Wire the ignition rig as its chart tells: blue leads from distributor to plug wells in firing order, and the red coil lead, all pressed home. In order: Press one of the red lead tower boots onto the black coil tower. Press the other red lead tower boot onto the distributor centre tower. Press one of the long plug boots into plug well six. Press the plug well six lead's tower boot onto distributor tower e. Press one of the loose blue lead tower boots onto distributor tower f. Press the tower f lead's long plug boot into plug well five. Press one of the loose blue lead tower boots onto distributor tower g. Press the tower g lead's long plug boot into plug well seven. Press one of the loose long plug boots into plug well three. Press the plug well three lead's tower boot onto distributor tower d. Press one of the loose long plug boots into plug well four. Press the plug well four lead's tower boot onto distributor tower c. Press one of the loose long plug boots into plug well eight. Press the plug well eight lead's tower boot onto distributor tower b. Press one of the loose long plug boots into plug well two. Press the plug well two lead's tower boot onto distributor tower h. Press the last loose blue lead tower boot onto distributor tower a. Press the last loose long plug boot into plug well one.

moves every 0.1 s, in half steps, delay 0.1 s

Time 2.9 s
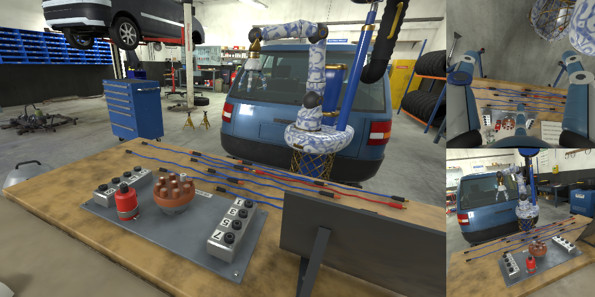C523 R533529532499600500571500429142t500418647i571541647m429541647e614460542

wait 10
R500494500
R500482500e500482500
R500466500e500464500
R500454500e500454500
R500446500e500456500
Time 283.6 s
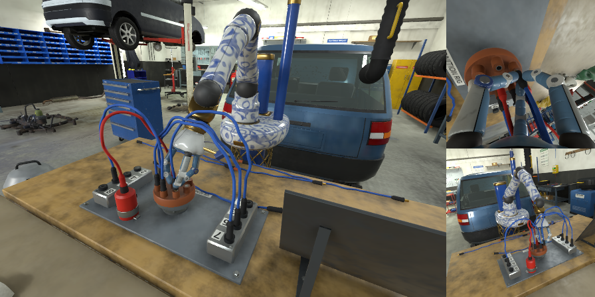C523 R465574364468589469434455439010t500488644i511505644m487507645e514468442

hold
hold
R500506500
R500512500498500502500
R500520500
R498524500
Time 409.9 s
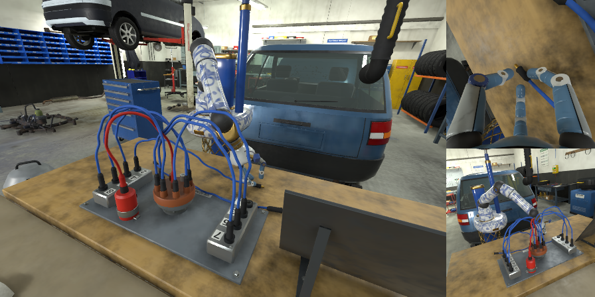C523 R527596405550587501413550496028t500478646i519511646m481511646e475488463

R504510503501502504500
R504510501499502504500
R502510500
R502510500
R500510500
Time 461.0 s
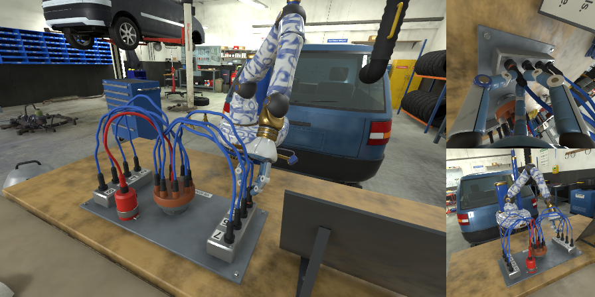C523 R517579365473585454448447433013t500485645i512505645m487506645e550464444

Ri472486478m528485479
hold
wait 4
R500504500497500506500
R502510500496500509500
R502516502496500509500
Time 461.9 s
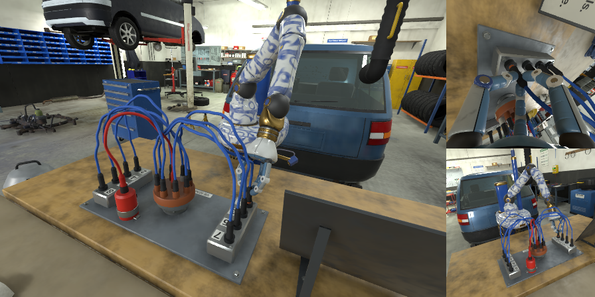C523 R517580365471583453450445433011t500487644i511506644m487508645e554465445

R500522500497500508500
R500526500t500520488i472484478m528482478
R498528500
hold
R496518497
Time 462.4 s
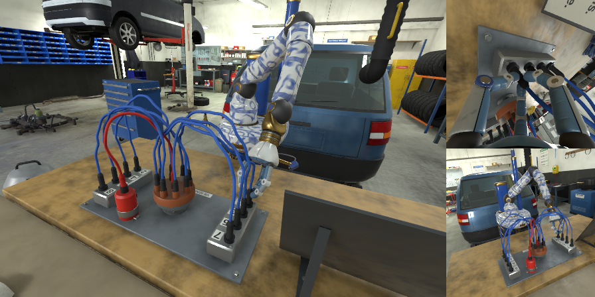C523 R518582366468582452452442434011t500489643i511508645m487510645e559469444

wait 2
R498514498t500510495i485490491m515490491
R498512498t500499500i499500500m501500500
R498508498i501500500m499500500
R498502498t500498500i501500500
R500496498t500497501i501501500m499500500
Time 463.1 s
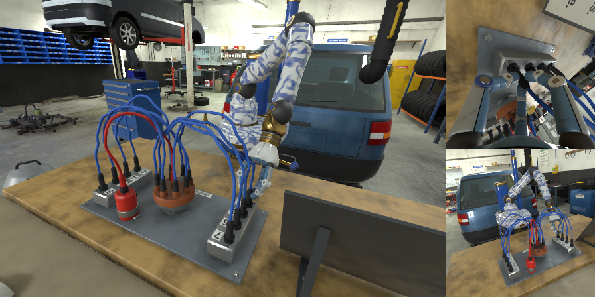C523 R518583366468582452452442434015t500489643i513509645m485511645e559469444

R500494500t500497501i501501500m499501500
Rt500488502i509505500m492504500
R502498502t500482503i511506501m489506501
R505496507t500486502i510505501m492504501
R508494514t500494501i506502501
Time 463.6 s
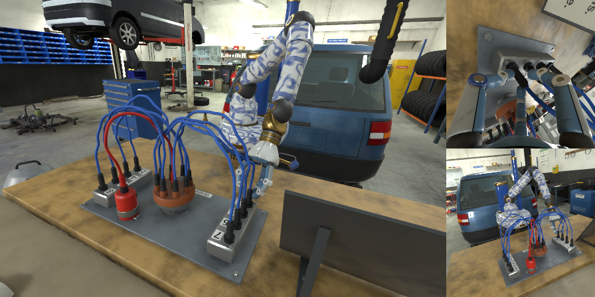C523 R518582366468582452452443434038t500473646i522514646m476515646e559468445

R514486523
R522476534m499500500
R529464552505500497500
R531450565509500494500
R529438574514500490500
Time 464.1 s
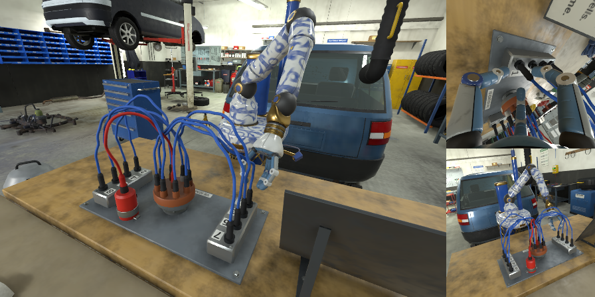C523 R524575375469583454451445433044t500470646i526515646m474516646e560460457

R530434581518502489500
R525438576520502489500
R519446562520500489500
R512462545516500491500
R507476528511500494500
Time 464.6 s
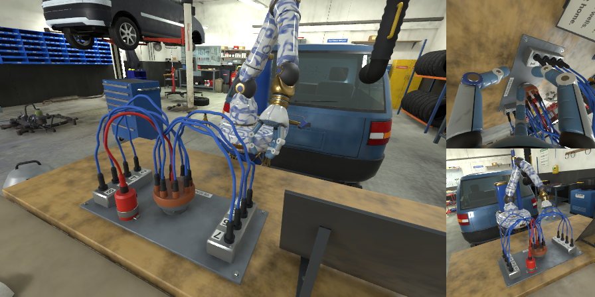C523 R531560394479592466446460426045t500470646i526515646m474516646e544445475

R504488513
hold
hold
hold
hold
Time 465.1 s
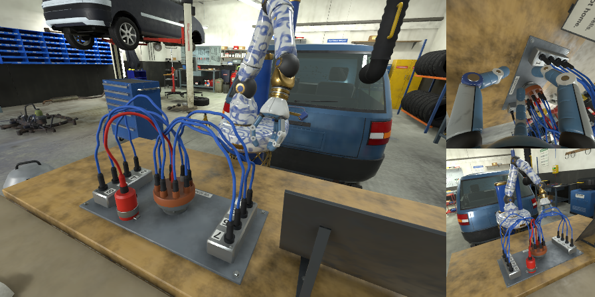C523 R532558397480593470445464425045t500470646i526515646m474516646e542445476

hold
hold
hold
hold
hold
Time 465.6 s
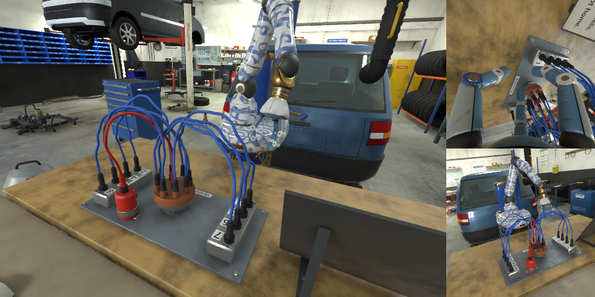C523 R532558397480593470445464425045t500470646i526515646m474516646e542445476

done
